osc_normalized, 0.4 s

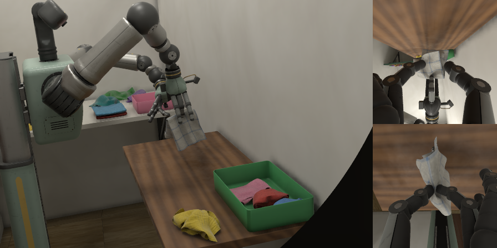R 505 -33 189, 10 4 -99, -5 -100 -4, 0, tips 0 -9 144, 23 78 145, 0 9 146, -23 77 145. L 533 191 141, 3 -83 -56, 98 -8 17, 30, tips 0 25 145, 23 -102 129, 0 -23 147, -23 -100 132. Base. Camera -3 -1859 686, 27 92 -27, 95 -30 -9

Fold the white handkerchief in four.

[0.008, -0.042, 0.017, 0.031, 0.002, -0.257, 1.00, 0.000, 0.000, 0.000, 0.000, 0.000, 0.000, 0.000, 0.000, 0.000, 0.000, 0.000, 0.000, 0.000, 0.000, 0.000, 0.000, 0.000, 0.000, 0.52, 0.000, 0.000, 0.000, 0.000, 0.000, 0.000, 0.000, 0.000, 0.000, 0.000, 0.000, 0.000, 0.000, 0.000, 0.000]
